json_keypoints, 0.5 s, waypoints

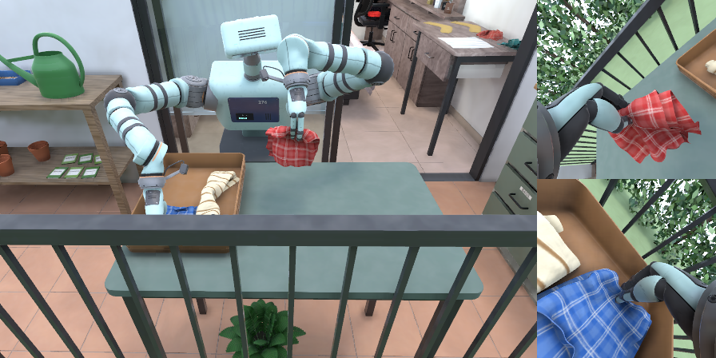R 729 -200 842, -1 0 -100, 99 10 -1, 0, tips 13 34 106, 18 47 107, 2 44 107. L 589 141 1048, 0 0 -100, -98 -18 0, 0, tips 7 -39 101, 18 -43 104, 5 -50 107. Base. Camera 1354 116 1468, -81 -5 -59, -4 100 -2
{"right": {"points": [729.6, -199.8, 961.7, 718.6, -201.1, 841.8, 738.5, -199.0, 841.6], "thumb": [13.4, 34.3, 105.8], "index": [18.0, 47.2, 106.9], "middle": [2.0, 44.5, 106.6]}, "left": {"points": [588.4, 140.9, 1167.6, 578.9, 139.2, 1047.6, 598.6, 142.7, 1047.6], "thumb": [7.2, -38.5, 101.3], "index": [18.5, -43.1, 104.3], "middle": [5.5, -49.7, 106.5]}, "base": [0.0, 0.0, 0.000]}

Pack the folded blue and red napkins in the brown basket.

{"right": {"points": [724.6, -200.8, 960.4, 719.5, -201.8, 840.0, 741.0, -199.3, 841.1], "thumb": [12.6, 30.0, 103.0], "index": [16.7, 47.6, 104.3], "middle": [3.5, 48.2, 104.6]}, "left": {"points": [588.7, 140.9, 1167.5, 579.3, 139.2, 1047.5, 599.0, 142.7, 1047.6], "thumb": [16.7, -60.9, 89.4], "index": [15.9, -26.5, 95.4], "middle": [4.5, -35.9, 99.7]}, "base": [0.0, -0.1, 0.000]}
